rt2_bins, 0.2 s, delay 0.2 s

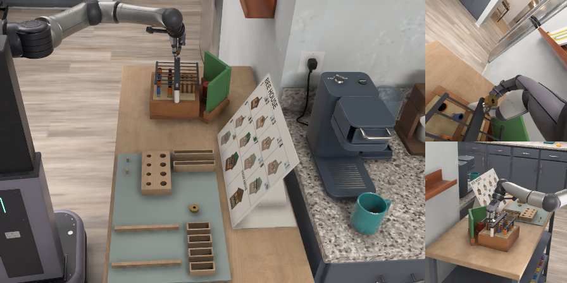R 269 -628 993, -3 -2 -100, 93 -37 -2, 20, tips 13 22 105, 20 55 106, 5 55 106, -8 36 46. Base. Camera -1289 -402 1897, 74 -19 -65, -19 -98 6

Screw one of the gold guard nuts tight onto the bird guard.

0 128 128 128 128 128 128 237 128 128 128 128 128 128 128 128 128 128 128 128 128 128 128
